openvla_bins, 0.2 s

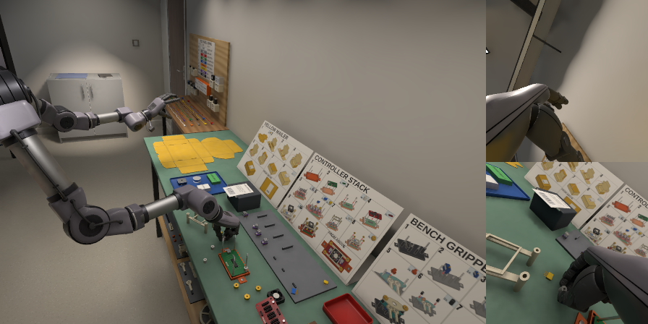R -69 273 1045, -7 89 44, 78 -23 59, 6, tips 14 33 125, 21 56 126, 5 53 126, -11 40 66, -27 38 59. L -373 -291 1523, 60 -9 80, -41 82 40, 96, tips 15 12 123, 26 -105 124, 5 -106 125, -16 -106 122, -40 -102 103. Base. Camera 727, 7 -89 -44

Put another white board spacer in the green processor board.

129 120 124 128 128 128 0 129 136 125 127 125 127 128 125 126 128 128 126 128 128 126 128 128 128 128 128 128 255 128 128 128 128 128 128 128 128 128 128 128 128 128 128 128 128 128 128
